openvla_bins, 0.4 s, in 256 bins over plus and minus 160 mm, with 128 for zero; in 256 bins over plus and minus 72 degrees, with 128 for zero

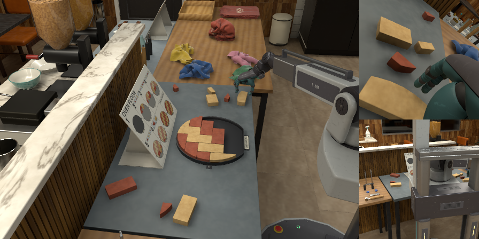R 345 -152 1719, 1 81 59, -90 -25 36, 56, tips 15 12 122, 24 83 123, 6 83 123, -9 31 78, -18 32 70. Base. Camera 1745, -2 -81 -59

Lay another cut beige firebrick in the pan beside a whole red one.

128 139 136 128 128 127 112 128 135 128 128 122 128 128 122 128 128 128 128 128 128 128 128 128 128
